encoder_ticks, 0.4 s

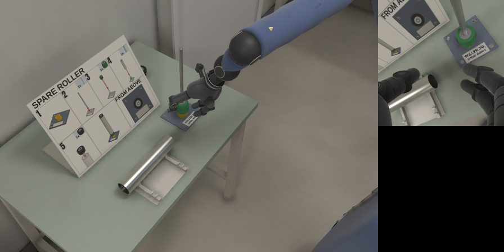R joints 121 10 -105 108 -58 -1 -62, 732 223 149, 40 29 -87, -19 -90 -39, 71, tips 0 -48 176, 15 46 177, -15 46 178. Torso joints 426. Base. Camera -37 702 1170, 53 -34 -77, -54 -84 0
3426,2156,852,3280,1388,2035,1340,71,0,-48,176,15,46,177,-15,46,178,426,0,0,2048

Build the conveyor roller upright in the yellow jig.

3381,2166,908,3237,1396,2119,1463,72,0,-48,176,15,46,178,-15,46,178,426,0,0,2048
